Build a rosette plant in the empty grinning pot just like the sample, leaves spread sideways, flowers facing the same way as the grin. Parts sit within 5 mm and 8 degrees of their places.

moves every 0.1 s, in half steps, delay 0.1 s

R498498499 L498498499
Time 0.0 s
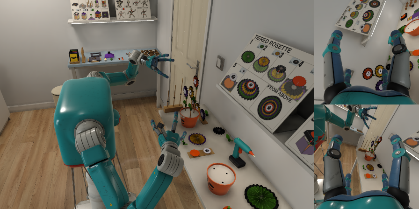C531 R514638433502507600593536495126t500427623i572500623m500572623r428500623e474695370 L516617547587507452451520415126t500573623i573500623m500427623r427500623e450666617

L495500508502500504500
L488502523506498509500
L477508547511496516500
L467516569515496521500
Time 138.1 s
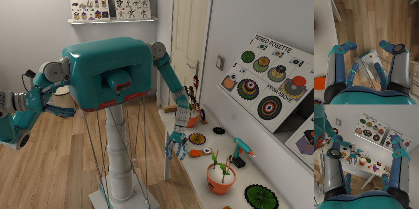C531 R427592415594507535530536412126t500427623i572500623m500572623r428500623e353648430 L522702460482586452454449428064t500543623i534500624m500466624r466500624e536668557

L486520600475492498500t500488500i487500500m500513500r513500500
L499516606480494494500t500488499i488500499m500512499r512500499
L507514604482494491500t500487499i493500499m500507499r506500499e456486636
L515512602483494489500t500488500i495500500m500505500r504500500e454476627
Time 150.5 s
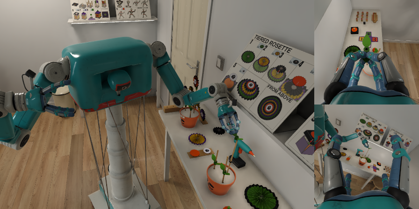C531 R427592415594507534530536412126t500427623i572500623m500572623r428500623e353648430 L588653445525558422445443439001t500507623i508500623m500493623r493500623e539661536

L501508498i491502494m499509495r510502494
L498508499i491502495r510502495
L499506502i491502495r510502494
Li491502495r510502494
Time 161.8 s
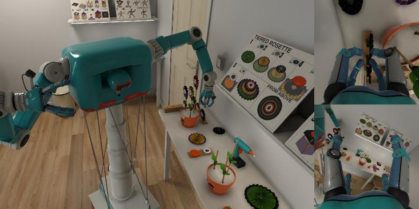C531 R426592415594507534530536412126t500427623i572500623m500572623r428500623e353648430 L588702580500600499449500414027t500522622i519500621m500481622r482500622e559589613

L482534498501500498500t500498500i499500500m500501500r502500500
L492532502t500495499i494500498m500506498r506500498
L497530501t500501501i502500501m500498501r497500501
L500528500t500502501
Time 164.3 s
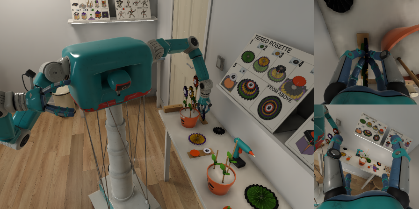C531 R426592415594507534530536412126t500427623i572500623m500572623r428500623e353648430 L584715580501600500449501414012t500512623i513500622m500487623r487500623e557606617

L500482500
L498470499
L497460501
L497456501
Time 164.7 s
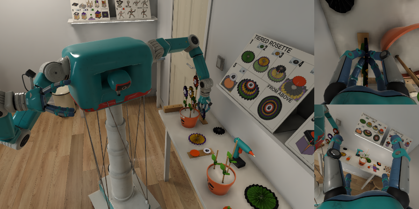C531 R427592415594507534530536412126t500427623i572500623m500572623r428500623e353648430 L584712579501600500449501414012t500512623i513500622m500487623r487500623e557602617

L497462501
L498470499
L500482500
hold
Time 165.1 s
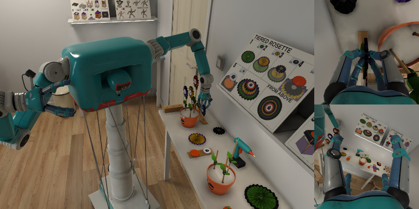C531 R426592415594507534530536412126t500427623i572500623m500572623r428500623e353648430 L584704579501600500449501414012t500512623i513500622m500487623r487500623e559591614

hold
hold
hold
L516494486498504499500
L529488469495506497500
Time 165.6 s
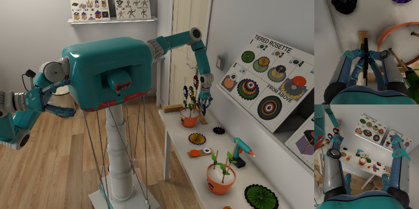C531 R426592415594507534530536412126t500427623i572500623m500572623r428500623e353648430 L584704579501600500449501414012t500512623i513500622m500487623r487500623e559592614

L536476447493510496500
L534464429493516496500
L522454417492520495500
L506448413491520496500
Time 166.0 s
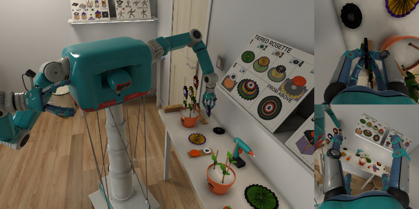C531 R427592415594507534530536412126t500427623i572500623m500572623r428500623e353648430 L591699569504600496442498418012t500512622i513500622m500487623r487500623e560594613

L490442415492520495500
L479442415492522495500
L469444416492522497500
L464446420492522497500
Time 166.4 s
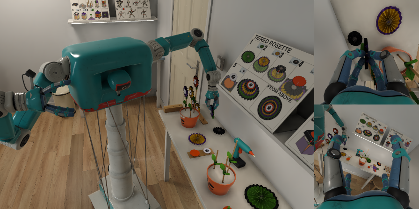C531 R426592415594507534530536412126t500427623i572500623m500572623r428500623e353648430 L589686547506599488428496430012t500512623i513500622m500487623r487500623e563592609

L457448423493520496500
L453450422493520496500
L448452422492518497500
L446454425494518498500
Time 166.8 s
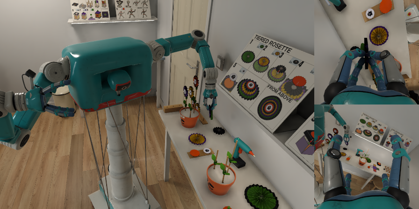C531 R426592415594507534530536412126t500427623i572500623m500572623r428500623e353648430 L579676530507598482418495442012t500512622i513500622m500487623r487500623e566596605

L443456426494518498500
L442458424494516498500i490501496r511501494
L439462425494516498500i490501496r511501494
L436464426492516497500i490501496r511501494
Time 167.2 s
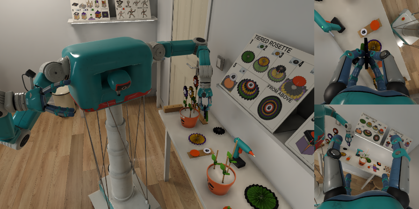C531 R426592415594507534530536412126t500427623i572500623m500572623r428500623e353648430 L569668516505597477412494452012t500512623i513500622m500487623r487500623e569605599

L433466426492514497500i490501495r511501494
L433466426494514498500
L432470425494512498500i490501495r511501494
L430474427494512498500i490501495r511501494
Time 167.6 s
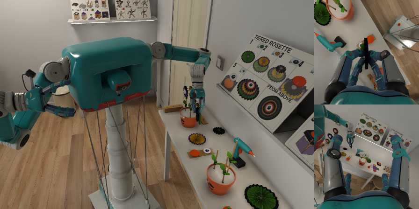C531 R427592415594507534530536412126t500427623i572500623m500572623r428500623e353648430 L555661499504596472408493463012t500512623i513500623m500487623r487500623e574616583

L430476427494512498500i490501495r511501494
L430478427493510500500i490501495r511501494
L428480428493508500500i490501495r511501494
L426484426494506498500i490501495r511501494
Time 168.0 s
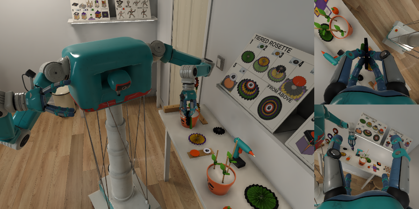C531 R427592415594507534530536412126t500427623i572500623m500572623r428500623e353648430 L538655481503594467404493471012t500512623i513500623m500487623r487500623e573625554

L426488426494506498500i490501495r511501494
L426492426493506500500i490502495r511501494e463520398
L426496426494504501500i490502495r511502494e457518404
L427500429494502501500i490502495r511502494e455512411
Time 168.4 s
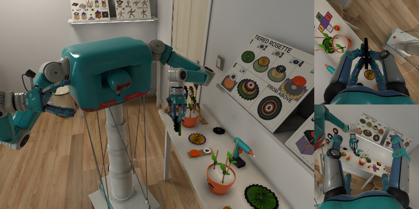C531 R427592415594507534530536412126t500427623i572500623m500572623r428500623e353648430 L524654467502593463403492476012t500512623i513500623m500487623r487500623e569628537

L428502428493502500500i490502495r511502494e450510418
L428508428492500502500i490502495r511502494
L433512434493498503500i490502495r511502494
L441514441494498501500i490502495r511502494
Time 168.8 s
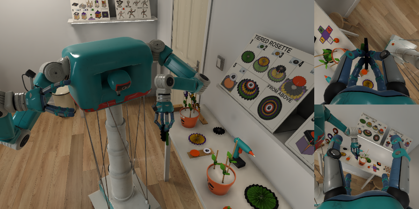C531 R427592415594507534530536412126t500427623i572500623m500572623r428500623e353648430 L506655449501591459403490477012t500512623i513500623m500487623r487500623e555631516

L454512454494498501500i490502495r511502494
L468510468i490502495r511502494
L484504485i490502495r511502494
Li490502495r511502494
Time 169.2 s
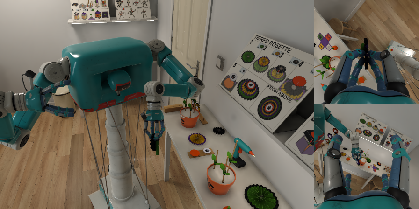C531 R426592415594507534530536412126t500427623i572500623m500572623r428500623e353648430 L498658440501590457404489476012t500512623i513500623m500487623r487500623e549631510

Li490502495r511502494
Li490502495r511502494
Li490502495r511502494 B500500499
Li490502495r511502494 B500500491
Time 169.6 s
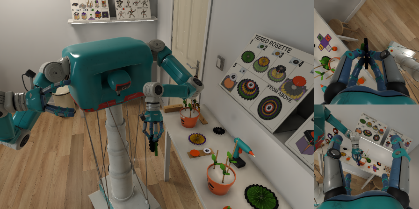C531 R427592415594507534530536412126t500427623i572500623m500572623r428500623e353648430 L498658440501590456404489476012t500512623i513500623m500487623r487500623e549631509

Li490502495r511502494 B500500476
Li490502495r511502494 B500500458
R493498503 Li490502495r511502494 B500499444
R496498502 L496498500i490502495r511502494 B500497436
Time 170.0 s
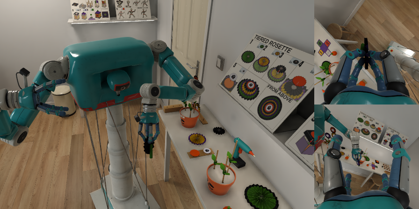C531 R418592417596507527522536409126t500427623i572500623m500572623r428500623e348648436 L491658436497590456402489484012t500512623i513500623m500487623r487500623e548631503

Li490502495m500510495r511502494 B501495433
R500498500 Li490502495r511502494 B501493434
Li490502495r511502494 B501491443
Li490502495r511502494 B500489456
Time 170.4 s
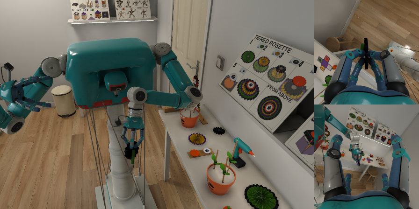C531 R398592424599507507504536407126t500427623i572500623m500572623r428500623e333648456 L473658427489590458401489503012t500512623i513500623m500487623r487500623e542631483

Li490502495r511502494 B499487472
L502498501i490502495r511502494 B499486488
R503496502 L503498502i490502495r511502494 B506485496
L502496504i490502495r511502494 B518485500
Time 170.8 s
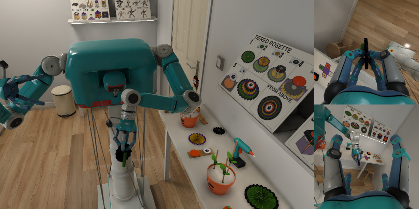C531 R390592427600507498496536407126t500427623i572500623m500572623r428500623e327648467 L466658424485590459401489512012t500512623i513500623m500487623r487500623e538631470

Li490502495r511502494 B532485513
Li490502495r511502494 B543486520
Li490502495r511502494 B552488521
Li490502495r511502494 B559489522
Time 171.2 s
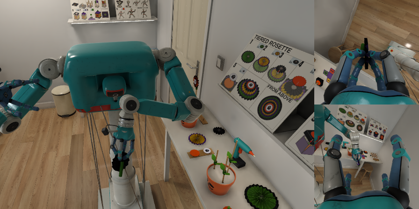C531 R393592410600508496494536407126t500427623i572500623m500572623r428500623e330648451 L468658405484590460402489514012t500512623i513500623m500487623r487500623e541631451

Li490502495r511502494 B561490522
Li490502495r511502494 B561491523
Li490502495r511502494 B557491522
Li490502495r512502494 B548492522
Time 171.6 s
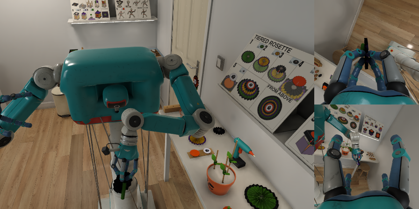C531 R398592385600507496494536407126t500427623i572500623m500572623r428500623e335648427 L473658380484590460402489514012t500512623i513500623m500487623r487500623e546631426

Li490502495r512502494 B537493523
Li490502495r511502494 B524493524
R498496511 Li490502495r511502494 B511493525
Li490502495r512502494 B503493524
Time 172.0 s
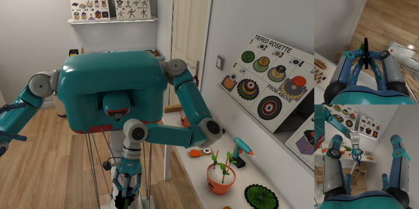C531 R402592373600507499497536407126t500427623i572500623m500572623r428500623e339648413 L478658371485590459401489511012t500512623i513500623m500487623r487500623e550631418

Li490502495r512502494 B500495521
Li490502495r512502494 B500495527
Li490502494r512502494 B500496535
L503500499500498500500i490502494r512502494 B499497544
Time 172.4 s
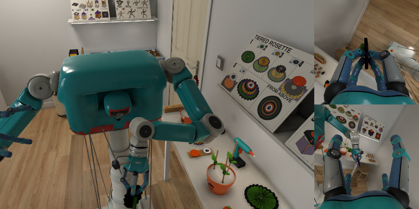C531 R409592370599507507504536407126t500427623i572500623m500572623r428500623e343648404 L485658373488590458401489504012t500512623i513500623m500487623r487500623e553631425

Li490502495r512502494 B499498553
R501496503 Li490502495r512502494 B500500559
Li490502495r512502494 B501502564
L503498499i490502495r512502494 B500503572
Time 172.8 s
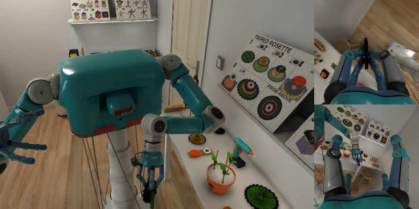C531 R424592364598507521517536408126t500427623i572500623m500572623r428500623e352648391 L498658378495590457401489489012t500512622i513500622m500487623r487500623e557631438

Li490503495r512502494 B500504578
R499498502 Li490503495r512503494 B501507580
Li490503495r512503494 B502510580
Li490503495r512503494 B501511581
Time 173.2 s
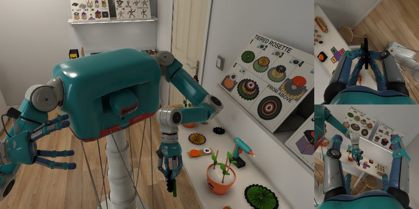C531 R447592360590507542537536414126t500427623i572500623m500572623r428500623e370648370 L516658390505590456406489467012t500512622i513500622m500487623r487500623e561631460

R502498501 L502498501i490503495r512503494 B500514581
Li490503495r512503494 B501517577
Li490503495r512503494 B502519572
Li490503495r512503494 B503521567
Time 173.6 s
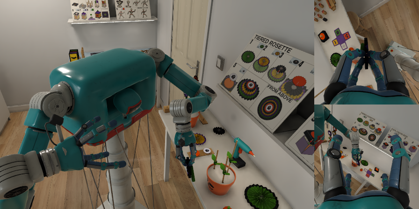C531 R476592361576507564558536427126t500427623i572500623m500572623r428500623e402648349 L535658408516590459418489444012t500512622i513500622m500487623r487500623e559631491

Li490503495r512503493 B503522561
Li490503495r512503493 B502525550
Li490503495r512503493 B501527539
Li490503495r512503494 B501528536
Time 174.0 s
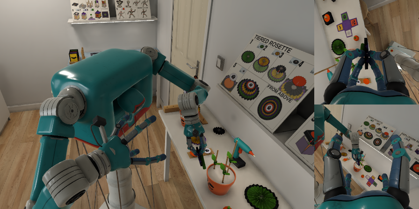C531 R495592364565507576569536438126t500427623i572500623m500572623r428500623e423648341 L545658421522590462429489431012t500512622i513500622m500487623r487500623e555631507

Li490503495r512503494 B501530531
R500498500 L500498500i490503495r512503494 B501531521
Li490503495r512503493 B500532510
Li490503495r512503493
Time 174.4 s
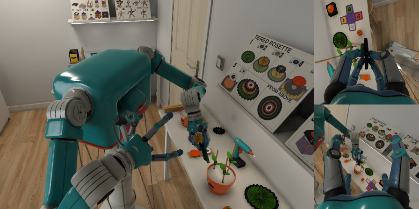C531 R503593366559507580573536442126t500427623i572500623m500572623r428500623e432648339 L549658426524590464433489426012t500512622i513500622m500487623r487500623e553631512

Li490503495r512503494
R496496502 Li490503495r512503494
Li490503495r512503494
Li490503495r512503494
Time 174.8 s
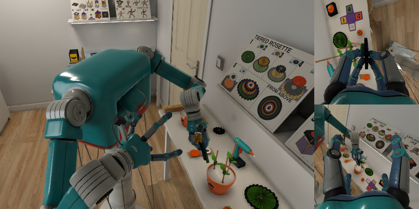C531 R502592367559507580573536442126t500427623i572500623m500572623r428500623e432648339 L548658426525590464433489426012t500512622i513500622m500487623r487500623e553631512

Li490503495r512503494
L497498501i490503495r512503494
R499498502 Li490503495r512503493
Li490503495r512503493
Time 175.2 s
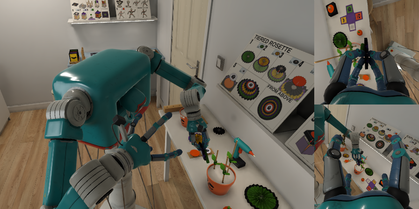C531 R502592367559507580573536442126t500427623i572500623m500572623r428500623e432648339 L548658426525590464433489426012t500512622i513500622m500487623r487500623e553631512

Li490503495r512503494 B500500500
L499504502498500496500t500492496i490503495r512503494
L504514505492500490500i490503495r512503494
L505522508485502486500i490503495r512503494
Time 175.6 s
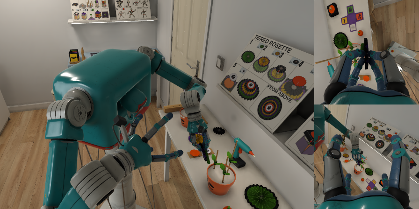C531 R502593366560507580573536442126t500427623i572500623m500572623r428500623e432648339 L549659426526589463433489426011t500512622i513500622m500487623r487500623e553631512

L512528515478502483500t500493497i490503495r512503494
L527522529477506492500i490503495r512503494
L541510543480510509500i490503495r512503493
L546494546491508521500i490503495r512503494
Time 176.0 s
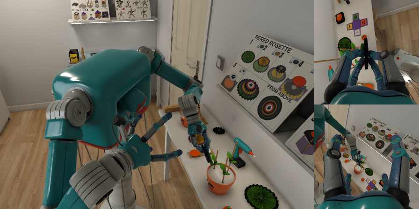C531 R502592367560507580573536442126t500427623i572500623m500572623r428500623e432648339 L554665431529580448429481432011t500512623i513500622m500487623r487500623e552637529

L538482541507504526500i490503495r512503494
L530476531519500526500i490503495r512503494
L524478525526496526500i490503495r512503494
L521480523528494523500i490503495r512503494
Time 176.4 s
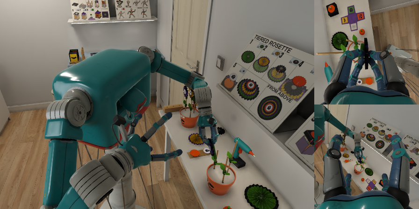C531 R502592367560507580573536442126t500427623i572500623m500572623r428500623e432648339 L561662438514588454433475430011t500512623i513500622m500487623r487500623e554632533

L517480518529492521500i490503495r512503494
L515484517531490518500t500492496i491503495r512503494
L513488513532490513500i491503495r512503494
L511490512531490511500i490503495r512503493
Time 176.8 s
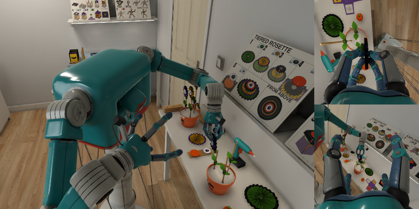C531 R502592367560507580573536442126t500427623i572500623m500572623r428500623e432648339 L565659443502598479441484421011t500512623i513500622m500487623r488500623e558622525

L510492511530490509500t500493496i490503495r512503493
L507496507525492506500i490503496r512503494
L506500506518494505500i490503495r511503494
L504502505511496502500i490503495r511503494e503486485
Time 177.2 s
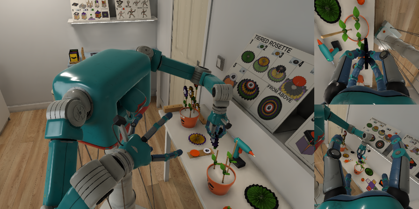C531 R502592367559507580573536442126t500427623i572500623m500572623r428500623e432648339 L567658445497600497447496415011t500512623i513500623m500487623r487500623e559617517

Li490503495r511503494
Li490503495r511503494
Li490503495r511503494
Li490503495r511503494
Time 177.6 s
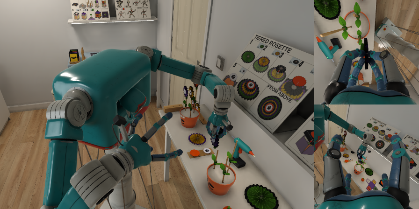C531 R502592367559507580573536442126t500427623i572500623m500572623r428500623e432648339 L567659445497600499448497415011t500512622i513500622m500487623r487500623e559616517

Li490503495r511503494
Li490503495r511503494
Li490503495r511503494
Li490503495r511503494
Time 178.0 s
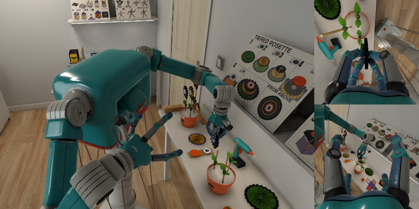C531 R502592367559507580573536442126t500427623i572500623m500572623r428500623e432648339 L567659445497600499448497415011t500512622i513500622m500487623r487500623e559616517

Li490503495r511503494
Li490503495r511503494
Li490503495r511503494
L497498501i491503495r511503494
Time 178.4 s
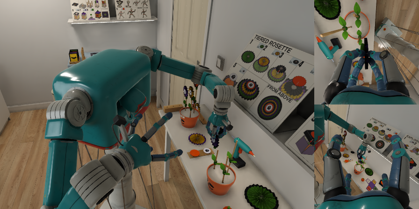C531 R502592367559507580573536442126t500427623i572500623m500572623r428500623e432648339 L567659445497600499448497415011t500512622i513500622m500487623r487500623e559616517

Li491503495r511503494
Li491503495r511503494
Li491503495r511503494
Li491503496r511503494
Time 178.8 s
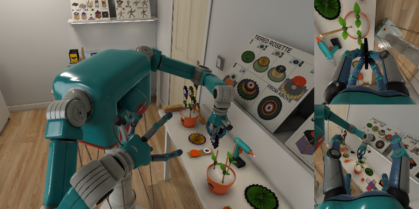C531 R502592367559507580573536442126t500427623i572500623m500572623r428500623e432648339 L567659445497600498448497415011t500512622i513500622m500487623r487500623e559616517

Li491503496r511503494
Li491503496r511503494
L500498500i490503495r511503494
L503500502i490503495r511503494
